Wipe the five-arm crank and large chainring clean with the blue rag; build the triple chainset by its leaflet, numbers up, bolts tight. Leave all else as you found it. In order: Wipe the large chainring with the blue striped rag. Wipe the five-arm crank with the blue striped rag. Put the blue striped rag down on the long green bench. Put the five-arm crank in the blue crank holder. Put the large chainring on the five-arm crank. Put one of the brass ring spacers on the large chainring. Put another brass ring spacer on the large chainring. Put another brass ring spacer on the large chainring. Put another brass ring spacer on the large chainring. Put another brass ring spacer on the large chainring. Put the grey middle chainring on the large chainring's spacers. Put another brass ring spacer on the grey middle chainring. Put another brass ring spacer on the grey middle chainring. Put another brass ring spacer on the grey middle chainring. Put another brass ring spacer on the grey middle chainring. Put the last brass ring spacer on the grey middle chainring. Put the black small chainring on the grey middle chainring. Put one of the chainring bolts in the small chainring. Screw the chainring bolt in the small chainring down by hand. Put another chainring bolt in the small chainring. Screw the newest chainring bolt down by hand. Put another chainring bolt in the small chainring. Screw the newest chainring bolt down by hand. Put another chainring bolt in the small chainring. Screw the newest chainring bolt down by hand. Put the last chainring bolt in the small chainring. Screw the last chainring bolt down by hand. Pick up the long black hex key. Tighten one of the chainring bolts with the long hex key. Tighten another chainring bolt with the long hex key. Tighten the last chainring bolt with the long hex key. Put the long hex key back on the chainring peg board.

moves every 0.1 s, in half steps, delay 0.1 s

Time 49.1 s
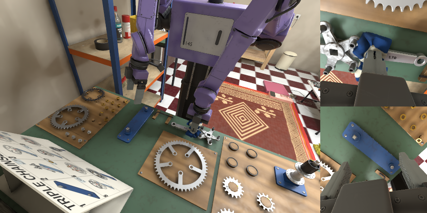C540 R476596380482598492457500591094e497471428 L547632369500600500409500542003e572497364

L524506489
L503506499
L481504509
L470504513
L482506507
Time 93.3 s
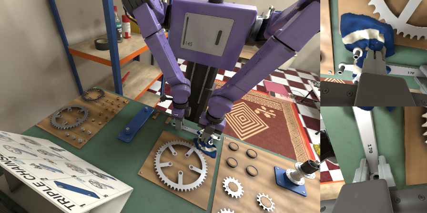C540 R532636375514599494460500409021e484513398 L557631355500600499410500543003e593500350

L501506487
hold
hold
hold
hold
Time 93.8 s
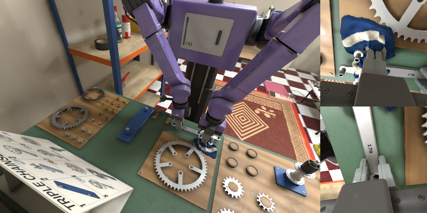C540 R532636375514599494460500408021e484513398 L556632353500600499410500543003e594501349

L501480498
L496460494
L479454487
L467466486
L471488503
L487504525e461498514
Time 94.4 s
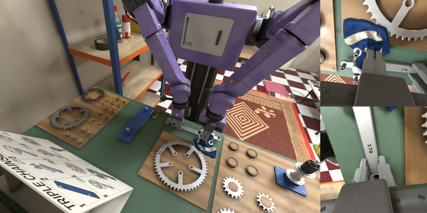C540 R532636375514599494460500409021e484513398 L553625352500600499410500543003e598498350

L504512541
L513512540
L514514528
L511518515
L507516505
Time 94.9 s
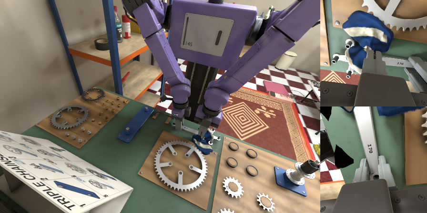C540 R532636375514599494459500409021e484513398 L553626359500600499410500543003e592496353

hold
hold
hold
L503506499
L499506491
L496506483
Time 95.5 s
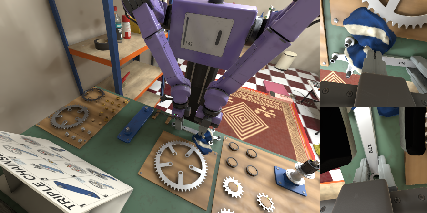C540 R532636375514599494460500409021e484513398 L553627359500600499410500543003e591496353

L497506481
L500506489
L507506509
L515504526
L515506526
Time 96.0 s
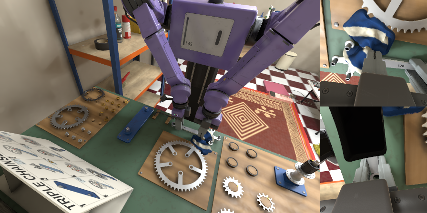C540 R532636375514599494459500409021e484513398 L552627358500600500410500543003e592497352

L510504513
L499504487
L491506470
L491506470
L496506483
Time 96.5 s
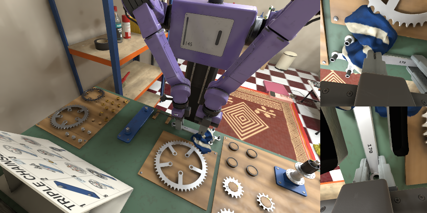C540 R532636375514599494459500409021e484513398 L553627359500600499410500543003e590496354

L507506509
L515506526
L515506526
L510504513
L499504487
